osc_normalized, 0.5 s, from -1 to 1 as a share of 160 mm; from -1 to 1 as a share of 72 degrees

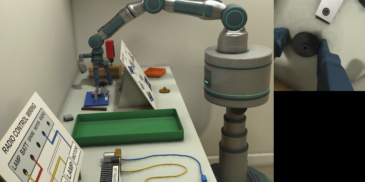R 755 -107 12, 4 2 -100, 92 38 4, 62. Base. Camera 547 1839 657, 0 -94 -34, -100 2 -5

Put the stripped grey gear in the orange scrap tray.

[0.018, 0.015, 0.136, -0.001, 0.002, 0.000, 0.40, 0.000, 0.000, 0.000]
